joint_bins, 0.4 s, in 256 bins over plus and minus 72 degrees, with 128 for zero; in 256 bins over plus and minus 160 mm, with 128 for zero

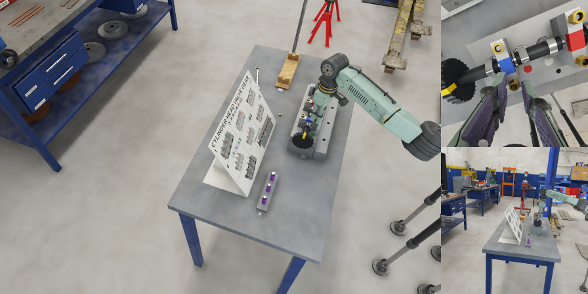R joints -71 114 82 83 -114 -100 -10, 714 226 181, 0 0 -100, -11 -99 0, 21. Torso joints 602. Base. Camera 499 1117 1107, 38 -47 -80, -80 -60 -3

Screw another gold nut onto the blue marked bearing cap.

129 129 129 128 127 129 40 45 127 128 128 128
